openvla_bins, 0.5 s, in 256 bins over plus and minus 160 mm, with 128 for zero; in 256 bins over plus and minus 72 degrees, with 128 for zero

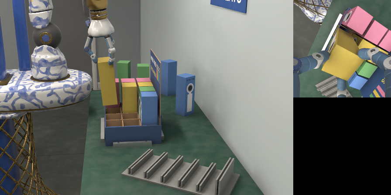R -152 -141 1367, 8 90 42, 99 -12 6, 58, tips 0 -33 146, 34 19 147, -34 19 146. Base. Camera 569, 0 -95 -31

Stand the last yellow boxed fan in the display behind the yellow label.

128 144 134 128 127 127 78 128 128 128 128 128 128 128 128 128 128 128 128
